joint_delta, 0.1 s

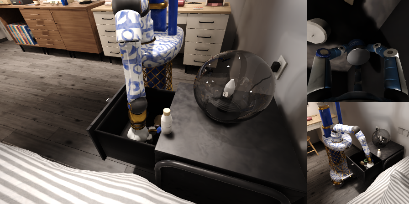R joints -17 75 2 85 -39 10 56, 569 157 41, 22 0 -98, 98 -1 22, 51, tips 0 -33 146, 28 16 146, -31 18 146. Torso joints 438. Camera 889 367 668, -70 -27 -66, -32 95 -5

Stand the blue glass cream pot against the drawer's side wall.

R509503509488499511491485t500514495i484492494m517490495
